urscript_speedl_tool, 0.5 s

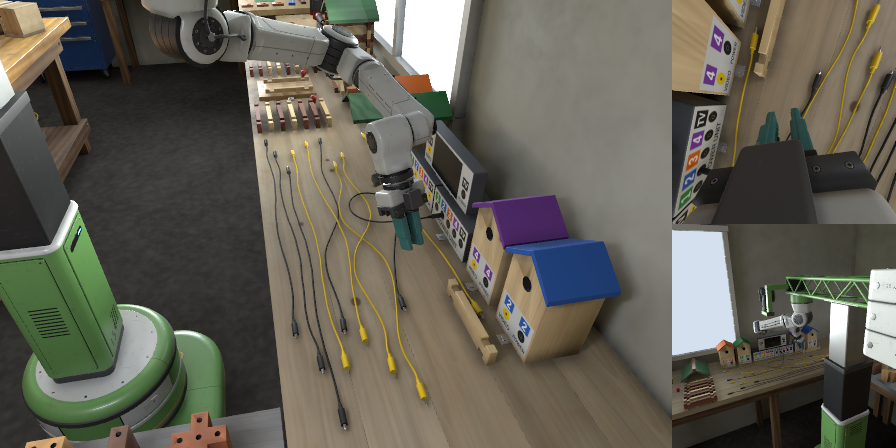R 156 613 765, 25 91 -34, -80 0 -60, 21. Base. Camera 712, 0 60 80, 100 0 0

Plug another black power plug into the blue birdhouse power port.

speedl(in_tool([0.053, 0.091, 0.061, -0.30, 0.01, 0.65]), a=5)
rq_move(199)
set_base([0.000, 0.000, 0.000])
